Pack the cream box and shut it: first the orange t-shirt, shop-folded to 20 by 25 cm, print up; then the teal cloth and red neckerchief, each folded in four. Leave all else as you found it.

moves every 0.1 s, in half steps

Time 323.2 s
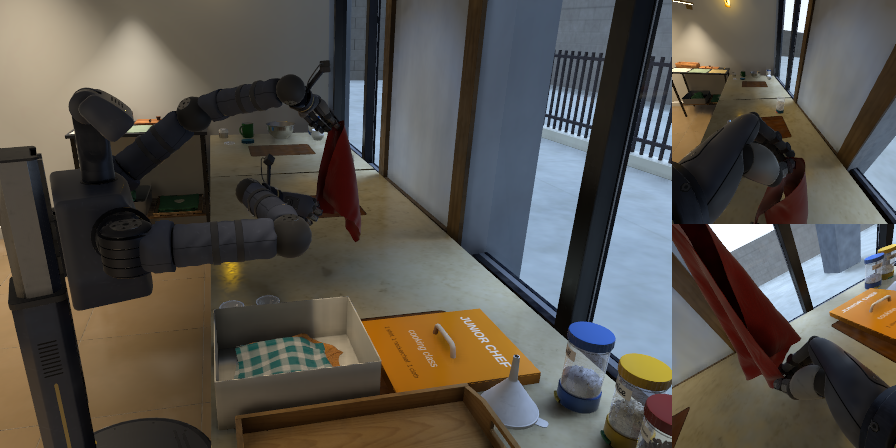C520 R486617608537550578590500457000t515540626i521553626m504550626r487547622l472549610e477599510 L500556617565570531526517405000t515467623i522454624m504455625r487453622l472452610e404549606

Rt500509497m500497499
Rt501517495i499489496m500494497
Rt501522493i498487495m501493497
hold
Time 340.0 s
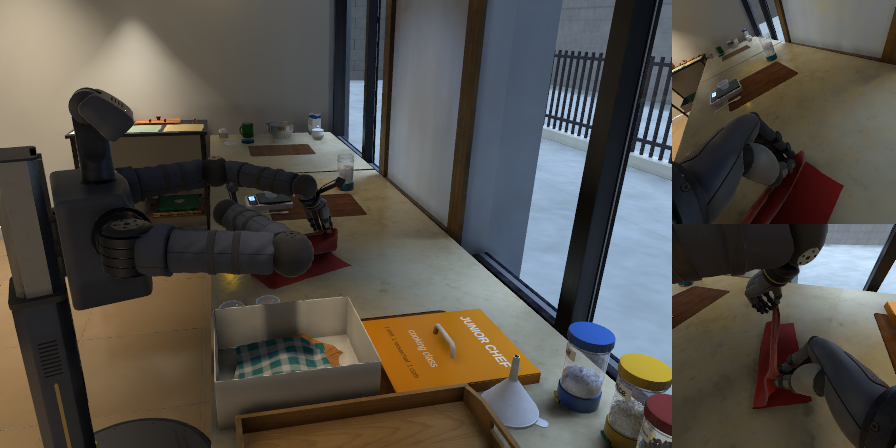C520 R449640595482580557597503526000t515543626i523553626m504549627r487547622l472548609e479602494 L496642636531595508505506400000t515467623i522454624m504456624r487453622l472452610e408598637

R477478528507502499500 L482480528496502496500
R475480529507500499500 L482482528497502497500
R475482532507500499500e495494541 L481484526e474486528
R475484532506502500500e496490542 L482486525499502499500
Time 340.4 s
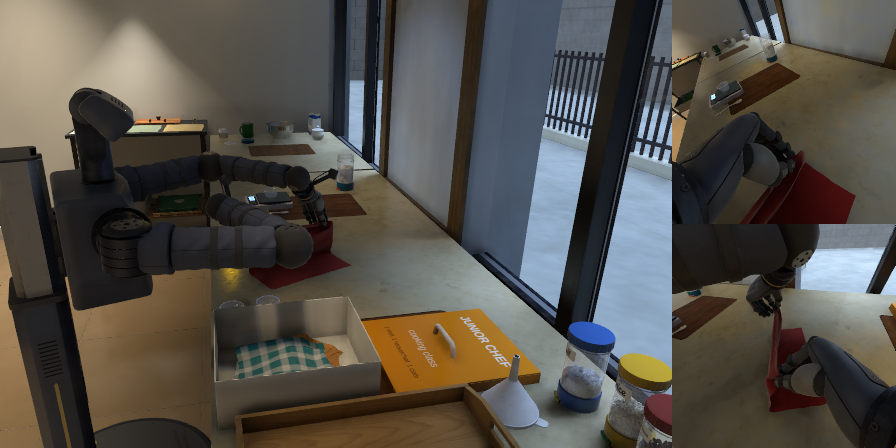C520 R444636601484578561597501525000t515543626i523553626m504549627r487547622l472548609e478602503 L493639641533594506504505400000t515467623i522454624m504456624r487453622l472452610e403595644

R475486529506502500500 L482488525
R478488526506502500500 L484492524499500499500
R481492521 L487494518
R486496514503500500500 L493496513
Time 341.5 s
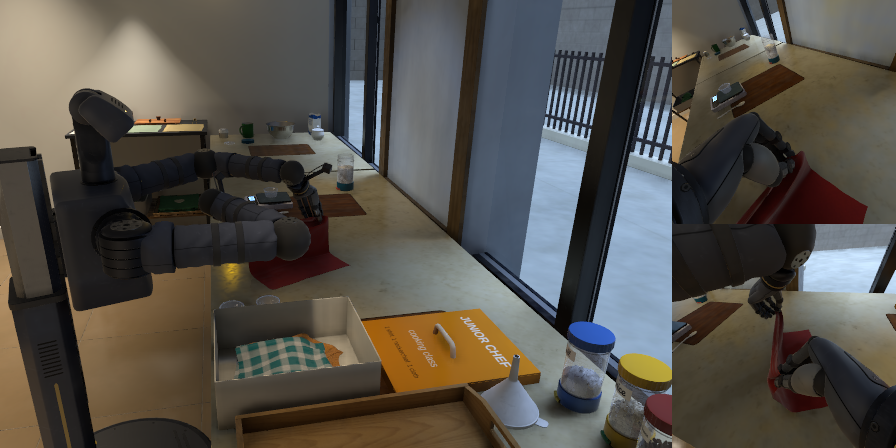C520 R439634608484575564597500523000t515543626i523553626m504549627r487547622l472548609e476601512 L489636647534594505503504400000t515467623i522454624m504456624r487453622l472452610e398594649

R506508492 L506510494
R509514486496500501500 L509514492501500501500
R510518485493500501500 L509516489
R512522480494500500500 L510518488501500501500
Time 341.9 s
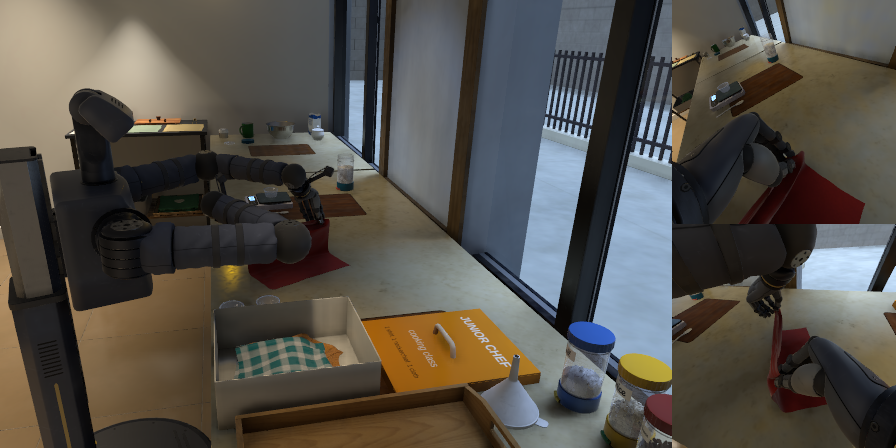C520 R441636606484577562597501523000t515543626i523553626m504549627r487547622l472548609e477602510 L490639645533594505503504400000t515467623i522454624m504456624r487453622l472452610e400596647

R513524479494502500500 L510520488503500503500
R516524479493502501500e503500480 L512522486
R516524479493500501500 L512524486503500503500
R516524479493500501500 L512522486
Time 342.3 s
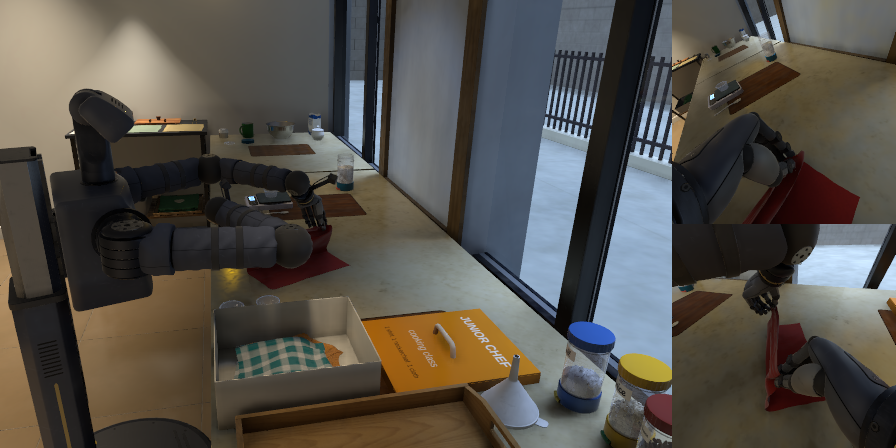C520 R444641602485579559598503522000t515543626i523553626m504549627r487547622l472548609e478603506 L492643642531595506503506400000t515467623i522454624m504456624r487453622l472452610e403598644

R513524479493502501500 L512520486501500501500
R513524479493502501500 L512520486501500501500
R516524479493500501500 L510522485503500503500e517504481
R516524479493500501500 L510522485501500504500
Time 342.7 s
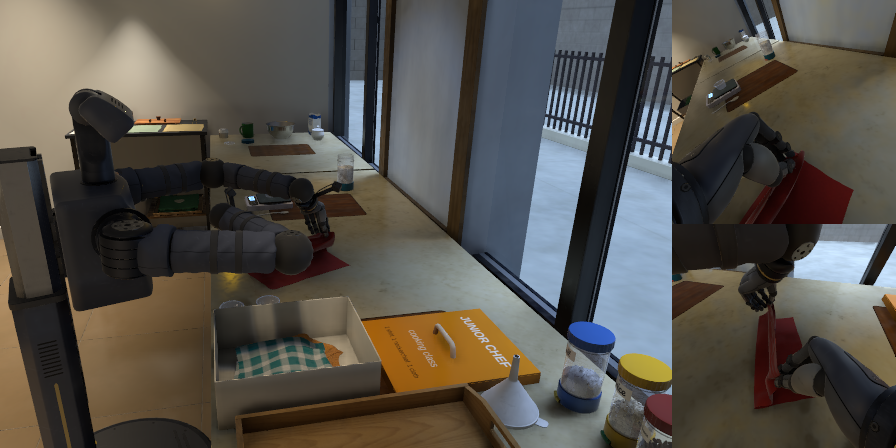C520 R447647597484582555598505521000t515543626i523553626m504549627r487547622l472548609e478605501 L494648639530595508503507400000t515467623i522454624m504456624r487453622l472452610e406600640

R516524479494502500500 L512520486
R515524481494502500500 L512520486501500501500
R515524481492502500500 L512520486503500503500
R515524481492502500500 L510520485503500503500
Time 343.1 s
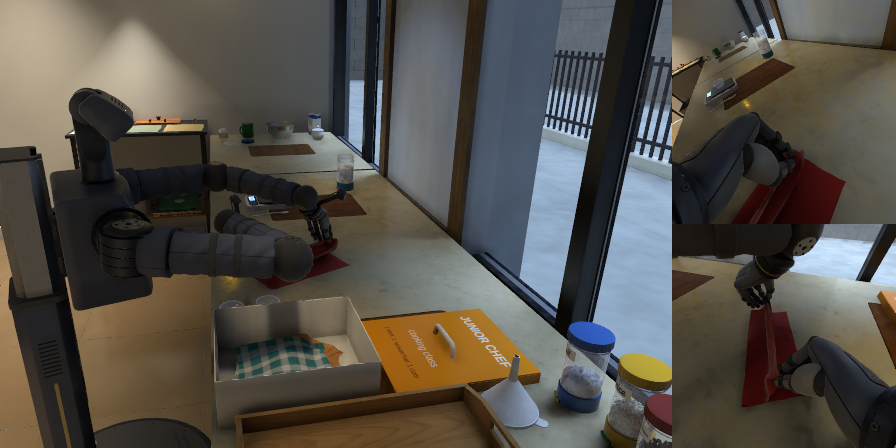C520 R450651593485584552598506520000t515543626i523553626m504549627r487547622l472548609e479607497 L496652636528596508502508400000t515467623i522454624m504456624r487453622l472452610e409602636

R515524481493502501500 L510520485503500503500
R515524481493502501500e502498482 L512522486
R515522481493500501500 L510520488501500501500
R515520483494500500500 L509518489501500501500
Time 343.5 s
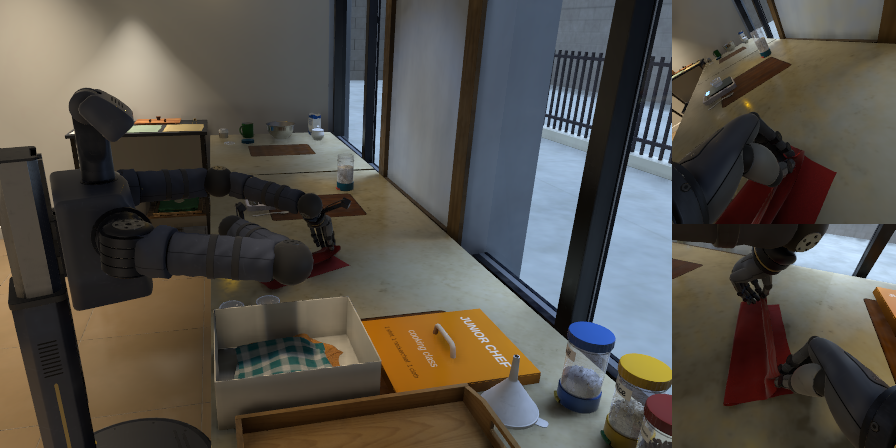C520 R454657589485587547598508518000t515543626i523553626m504549627r487547622l472548609e479607493 L499656633526596510502509400000t515467623i522454624m504456624r487453622l472452610e412604631

R512520483494502500500 L509516489501500501500
R509516486496502501500 L507514490501500501500
R507510490 L506510494501500501500
L503504497
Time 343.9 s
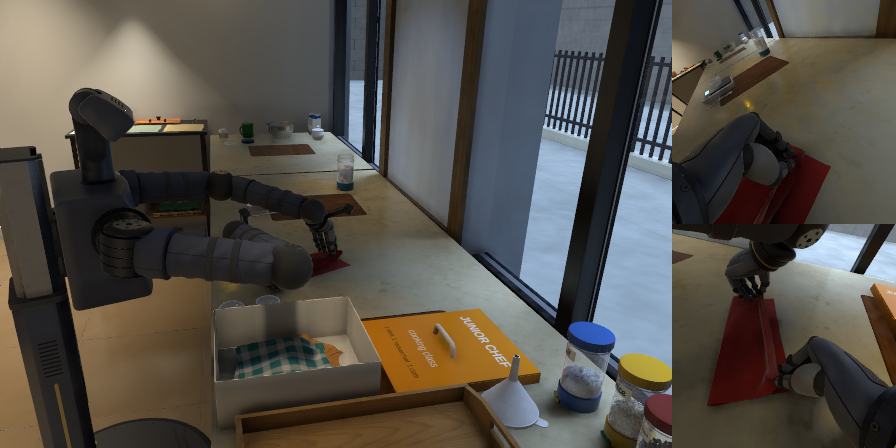C520 R456661586485588544598509517000t515543626i523553626m504549627r487547622l472548609e479608490 L500660631524596511502510401000t515467623i522454624m504456624r487453622l472452610e414606628

hold
hold
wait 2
Rt501516494i498488495m500495496r500501500l500502500 L501500499t502491497i499505498m500500499r500498500l500498500
R501500499t501510496i498491497m500498497r500502500 L503500497t501494499i499498500m500495500r500494500l499494500
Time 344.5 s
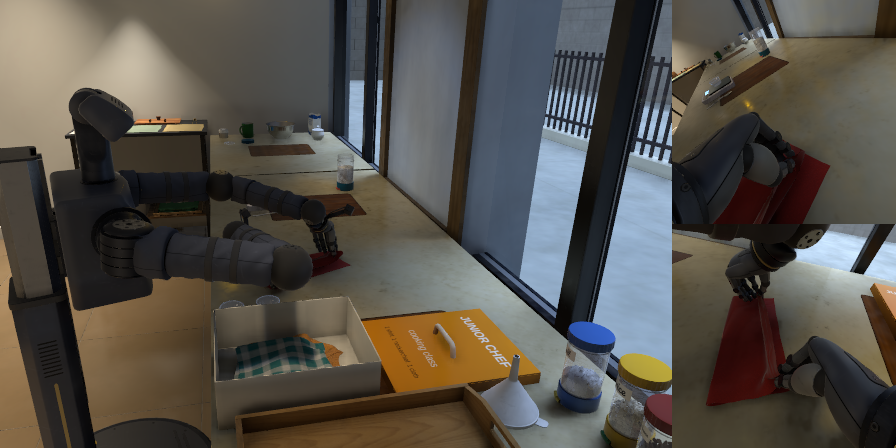C520 R456661586485588544598509517000t515543626i523553626m504549627r487547622l472548609e479608490 L501660631524596511502510401000t515467623i522454624m504456624r487453622l472452610e414606627

R502500496t500495499i499506500m500508499r500508500l499511501 L503500494t501502501i500484503m500488501r500485500l498483501
R502500496t500498499i498500499m500502499r500504500l500505500 L504500493t500499501i500488501m500487501r501492500l500491500
R502498496t500490499i499509500m500511500r500510500l500509500 L507498490t501509501i500481500m500486500r500485500l501487500
R504498496t501496499i499503498m500503500r500503500l501502499 L509498486t500501501i500495500m500493501r500496500l502497499
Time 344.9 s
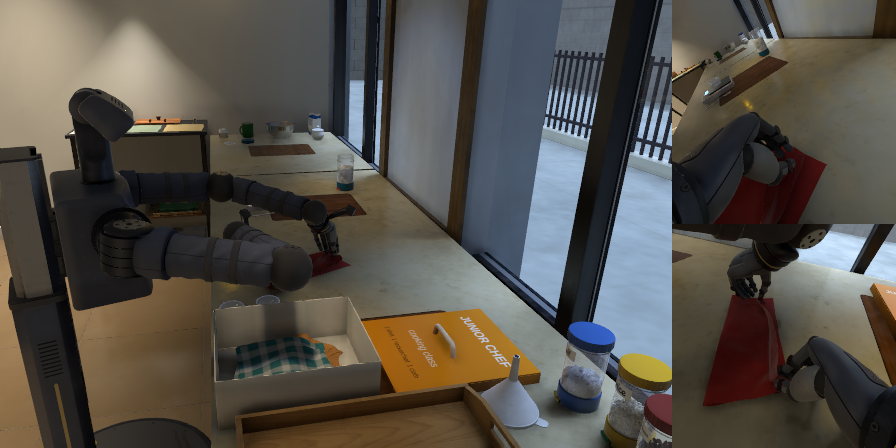C520 R457661585484588544598509517000t514540625i521553626m504553625r487553622l472556610e479608489 L501660630524596511502511401009t515467624i521442626m504444625r488442622l471439610e415606626

R507496493t501489499i500512498m500510500r500510500l500507499 L512496483t500509500i500490500m500488501r500490500l501490499
R506492492t500498500i500503499m500502500r500503500l501503500 L512496483t500502500i500498500m500495501r500497500l500496499
R506488492t500491500i500510500m500509500r500509499l501509500 L513494482t500509500i500492500m500490500r500491500l500490500
R504486493t500489500i500510500m500511500r500510500l500511501 L513490482t500506500l500494500
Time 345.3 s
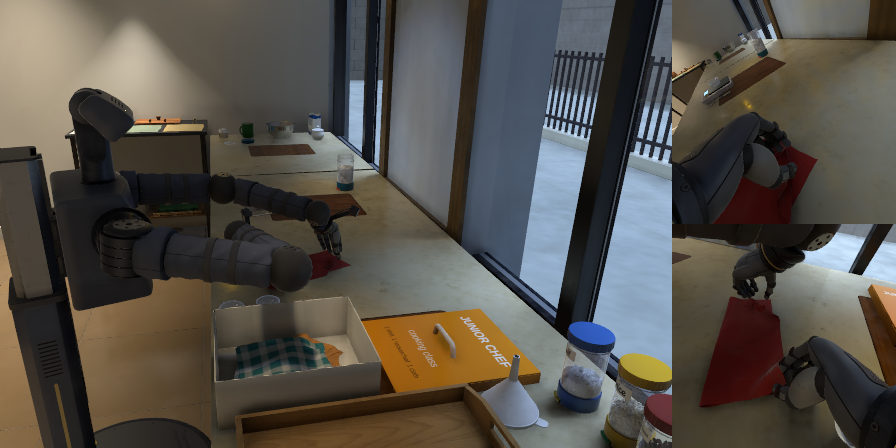C520 R458660584484588544598509517015t515532624i521562625m504561625r487561622l472562609e478607487 L504659626524596511502510401025t515473624i521433625m504433626r488433622l472431609e417606621

R503484494i500510500m500511500r500510500l500510500 L512486483i500495500
R503482494r500508500l500508500 L510484485
R503482497 L509482489
R500484500 L506482494
